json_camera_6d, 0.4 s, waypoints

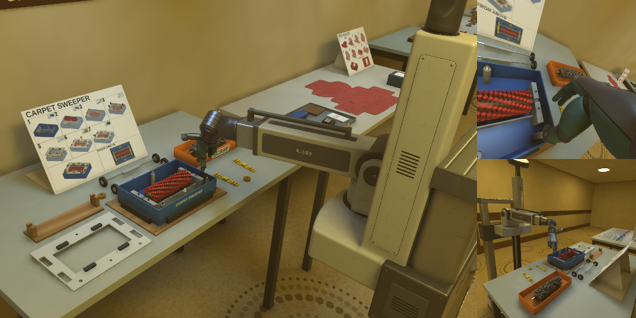R -129 13 1629, -8 87 48, -16 -49 86, 50, tips 15 14 122, 23 78 123, 6 79 123, -9 32 79, -18 32 70. Base. Camera 912, 8 -88 -48
{"arm": {"position": [-0.129, 0.013, 1.629], "rotation": [-0.983, 0.005, -0.182, -0.161, -0.486, 0.859], "gripper": 0.050, "thumb": [0.015, 0.014, 0.122], "index": [0.023, 0.078, 0.123], "middle": [0.006, 0.079, 0.123], "ring": [-0.009, 0.032, 0.079], "little": [-0.018, 0.032, 0.070]}, "base": [0.000, 0.000, 0.000]}

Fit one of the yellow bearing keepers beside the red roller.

{"arm": {"position": [-0.060, 0.000, 1.664], "rotation": [-0.950, -0.214, 0.227, 0.301, -0.435, 0.849], "gripper": 0.030, "thumb": [0.015, 0.024, 0.122], "index": [0.023, 0.067, 0.123], "middle": [0.006, 0.068, 0.123], "ring": [-0.009, 0.031, 0.078], "little": [-0.017, 0.032, 0.070]}, "base": [0.000, 0.000, 0.000]}
